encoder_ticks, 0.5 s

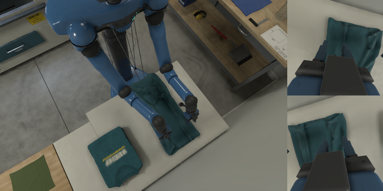R joints -14 37 75 -3 -82 14, 731 -70 104, 50 6 -86, 1 -100 -7, 46. L joints -6 34 79 0 -84 7, 729 145 105, 50 -6 -86, 0 -100 7, 46. Torso joints 638. Base. Camera 685 -229 1243, -26 16 -95, 52 85 0
1892,2466,2902,2011,1116,2206,46,1979,2440,2951,2054,1097,2130,46,638,0,0,2048

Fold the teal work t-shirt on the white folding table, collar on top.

1918,2567,2632,1957,1382,2197,46,1989,2537,2689,2008,1363,2116,46,638,0,0,2048
